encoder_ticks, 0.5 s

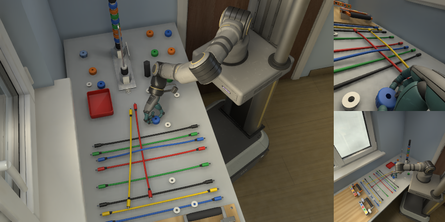R joints -29 83 -46 120 144 80 -103, 417 -30 9, 0 44 -90, 100 0 0, 19, tips 14 16 91, 14 59 92, 5 37 62. Torso joints 574. Base. Camera 915 683 1344, -35 -45 -82, -79 61 0
1721,2990,1526,3415,3681,2963,880,19,14,16,91,14,59,92,5,37,62,574,0,0,2048

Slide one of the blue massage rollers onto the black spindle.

1710,2923,1455,3498,3645,2974,932,4,14,22,90,15,53,90,5,37,57,577,0,0,2048
